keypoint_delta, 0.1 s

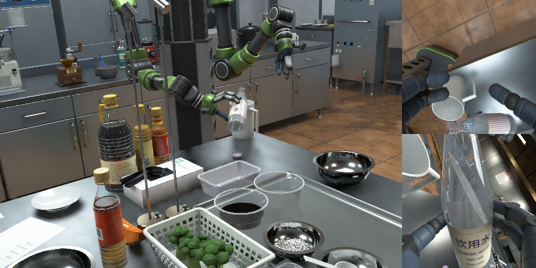R 112 431 1546, 94 6 -35, -7 -93 -37, 53, tips 0 -34 145, 12 36 146, -12 35 146. L 303 340 1622, -1 100 6, 9 6 -99, 48, tips 0 33 129, 12 -32 131, -12 -32 130. Camera 584, -2 32 95, 100 6 0

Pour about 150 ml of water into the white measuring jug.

R500496497497481483503503514t500539485i500468490m500468490 L500500500t500501500i500500500m500500500
